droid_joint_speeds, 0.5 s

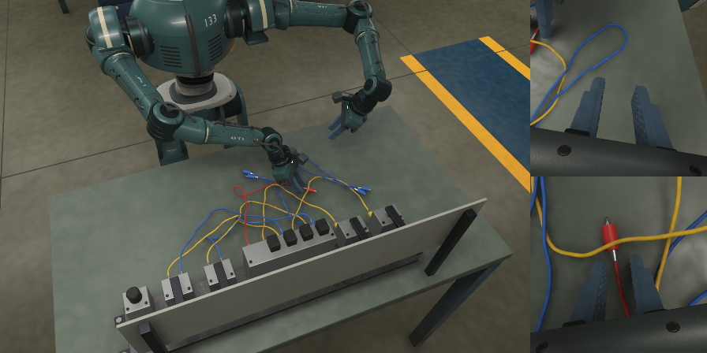R joints 75 -15 -113 66 60 -44 49, 442 223 16, 32 39 -86, 78 -63 0, 23. L joints 56 79 -65 99 111 -88 -101, 359 361 137, -23 -43 -87, -88 47 0, 28. Torso joints 483. Base. Camera 1151 -148 1056, -59 21 -78, 34 94 0

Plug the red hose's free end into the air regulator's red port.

[-0.07, -0.16, 0.05, -0.36, 0.16, 0.03, -0.28, 0.79, 0.00, 0.00, 0.00, 0.00, 0.00, 0.00, 0.00, 0.74, 0.000, 0.000, 0.000, 0.000]
